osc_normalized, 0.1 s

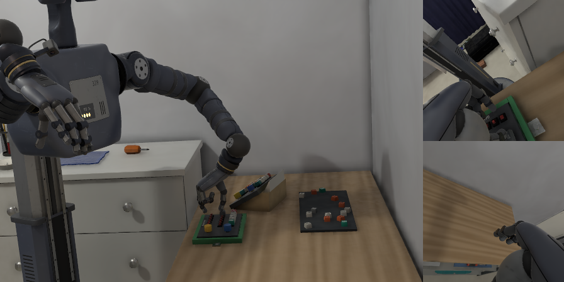R 433 -431 441, 0 0 -100, 100 0 0, 96, tips 15 -12 123, 21 106 124, 4 106 125, -13 107 122, -28 104 102. L 234 365 49, 3 7 -100, 89 45 5, 20, tips 16 -22 123, 15 -72 126, 7 -44 74, -10 -40 66, -21 -39 60. Base. Camera 1296 -1282 675, -53 83 -21, 85 52 -7

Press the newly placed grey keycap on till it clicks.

[0.000, 0.000, 0.000, 0.000, 0.000, 0.000, -1.00, 0.000, 0.000, 0.000, 0.000, 0.000, 0.000, 0.000, 0.000, 0.000, 0.000, 0.000, 0.000, 0.000, 0.000, 0.000, 0.007, 0.004, 0.058, 0.004, -0.001, 0.014, 0.66, 0.000, 0.000, 0.000, 0.000, 0.006, 0.000, 0.000, 0.000, 0.000, 0.000, 0.000, 0.000, 0.000, 0.000, 0.000, 0.000, 0.000, 0.000]
